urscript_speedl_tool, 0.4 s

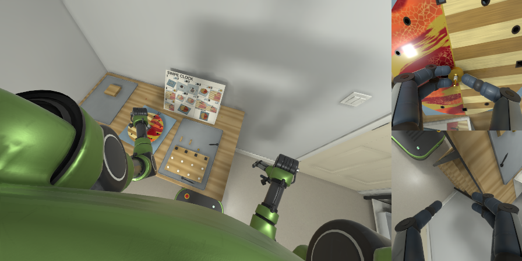R 357 851 181, -25 91 35, -52 -42 74, 56, tips 0 -37 145, 12 36 147, -12 36 147. L -355 929 507, 4 100 -4, -71 6 71, 16, tips 0 17 128, 12 -18 132, -12 -15 131. Base. Camera 1828, 0 89 46, 100 0 0

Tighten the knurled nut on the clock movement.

speedl(in_tool([-0.001, -0.001, 0.000, 0.00, 0.00, 0.00]), a=5) # right
rq_move(142) # right
set_thumb([0.000, 0.000, 0.000]) # right
set_index([0.000, 0.000, 0.000]) # right
set_middle([0.000, 0.000, 0.000]) # right
speedl(in_tool([-0.002, 0.001, 0.000, 0.00, 0.01, 0.38]), a=5) # left
rq_move(254) # left
set_thumb([0.000, 0.002, 0.003]) # left
set_index([0.000, 0.002, -0.003]) # left
set_middle([0.000, 0.000, 0.000]) # left
set_base([0.000, 0.000, 0.000])
